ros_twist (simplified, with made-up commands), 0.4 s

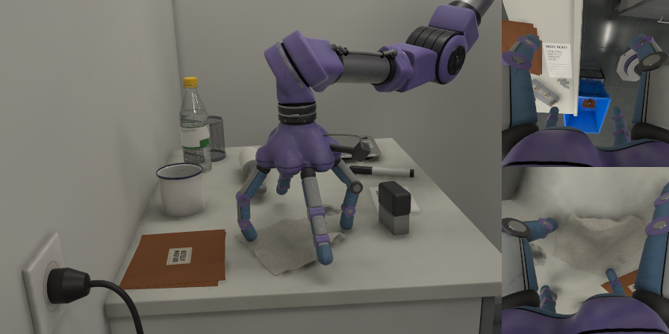R 708 -393 18, 0 0 -100, 76 -65 0, 142, tips 0 -78 179, 143 0 160, 0 84 178, -142 0 161. L 737 258 187, 0 0 -100, 0 -100 0, 195, tips 0 110 179, 110 0 179, 0 -110 179, -110 0 179. Camera 1394 99 408, -72 -62 -32, -64 77 -6

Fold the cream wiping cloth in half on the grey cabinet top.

right_twist: {linear: {x: 0.004, y: -0.003, z: 0.000}, angular: {x: 0.00, y: 0.00, z: 0.00}}
right_gripper: {position: 0.136}
right_thumb: {thumb_x: 0.000, thumb_y: 0.000, thumb_z: 0.000}
right_index: {index_x: -0.003, index_y: 0.000, index_z: 0.003}
right_middle: {middle_x: -0.001, middle_y: -0.009, middle_z: 0.002}
right_ring: {ring_x: 0.004, ring_y: 0.000, ring_z: 0.004}
left_twist: {linear: {x: 0.000, y: 0.000, z: 0.000}, angular: {x: 0.00, y: 0.00, z: 0.00}}
left_gripper: {position: 0.195}
left_thumb: {thumb_x: 0.000, thumb_y: 0.000, thumb_z: 0.000}
left_index: {index_x: 0.000, index_y: 0.000, index_z: 0.000}
left_middle: {middle_x: 0.000, middle_y: 0.000, middle_z: 0.000}
left_ring: {ring_x: 0.000, ring_y: 0.000, ring_z: 0.000}
